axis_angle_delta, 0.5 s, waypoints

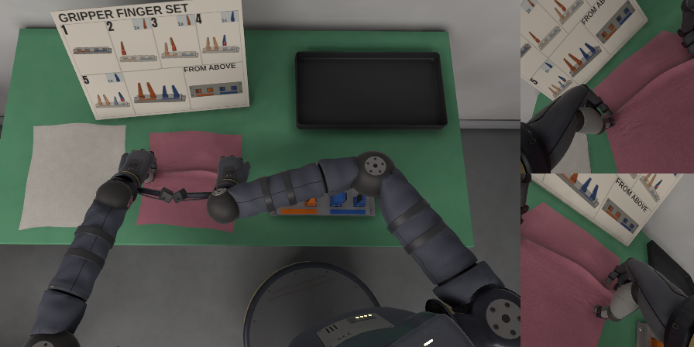R 521 137 15, 0 -1 -100, 93 -38 0, 33, tips 15 10 124, 15 73 126, 6 44 75, -10 40 66, -22 39 59. L 594 322 16, 0 0 -100, -93 37 0, 0, tips 15 -39 125, 16 -57 126, 6 -44 74, -10 -40 66, -21 -39 59. Base. Camera 260 137 1040, 24 -8 -97, -30 -95 0

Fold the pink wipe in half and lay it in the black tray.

right position: 0.0 0.1 -0.1; rotation: 0.16 0.95 0.27 0.1; gripper: 2.9; thumb: 0.0 0.0 0.0; index: 0.0 -0.9 0.0; middle: 0.0 -0.1 0.0; ring: 0.0 0.0 0.0; little: 0.0 0.0 0.0
left position: 0.0 0.0 -0.2; rotation: 0.14 0.97 -0.18 0.1; gripper: 0.0; thumb: 0.1 -1.6 -0.6; index: 0.3 1.7 -0.6; middle: 0.0 0.0 -0.3; ring: 0.0 0.0 -0.3; little: 0.1 -0.1 -0.2
base: 0.0 0.0 0.0
